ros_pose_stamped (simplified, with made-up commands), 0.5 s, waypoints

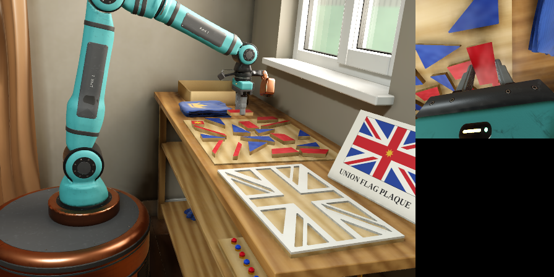R 637 -199 814, 0 1 -100, 38 92 1, 46. Camera -480 -1409 1202, 59 75 -30, 79 -61 5
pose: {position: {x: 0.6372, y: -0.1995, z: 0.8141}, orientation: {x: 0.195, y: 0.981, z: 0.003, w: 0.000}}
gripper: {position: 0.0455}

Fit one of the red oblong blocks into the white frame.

pose: {position: {x: 0.5136, y: -0.3742, z: 0.8203}, orientation: {x: 0.191, y: 0.982, z: 0.000, w: 0.000}}
gripper: {position: 0.0358}
